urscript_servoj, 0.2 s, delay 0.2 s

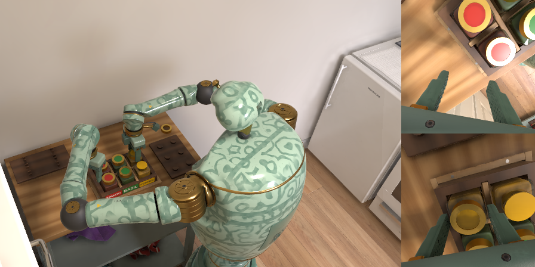R joints 89 -2 -93 69 -127 102 149, 484 64 943, 0 0 -100, -94 33 0, 57. L joints 80 53 -73 103 120 -117 -161, 480 276 989, 0 -1 -100, -93 -37 0, 57. Torso joints 346. Base. Camera -378 824 2238, 41 -57 -71, -74 -66 10
servoj([1.5527, -0.0403, -1.6315, 1.2064, -2.2221, 1.7746, 2.6092]) # right
rq_move(124) # right
servoj([1.3989, 0.9197, -1.2790, 1.7925, 2.1029, -2.0375, -2.8119]) # left
rq_move(122) # left
set_torso([0.346])
set_base([0.000, 0.000, 0.0000])

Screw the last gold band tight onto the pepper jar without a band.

servoj([1.5999, -0.0338, -1.6181, 1.2250, -2.2002, 1.8123, 2.5897]) # right
set_base([0.000, 0.000, 0.0001])
